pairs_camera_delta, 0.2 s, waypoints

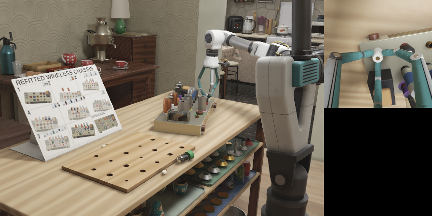R 235 -66 1951, -6 95 30, -82 13 -56, 20, tips 0 -17 199, 14 8 199, -14 8 199. Base. Camera 548, 3 -96 -28

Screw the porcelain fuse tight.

position x=+0 y=+0 z=+0 rotation rx=-2.2 ry=+33.8 rz=+10.8 grip=-15 thumb thumb_x=+0 thumb_y=+6 thumb_z=-2 index index_x=-9 index_y=-3 index_z=-3 middle middle_x=+8 middle_y=-6 middle_z=-3
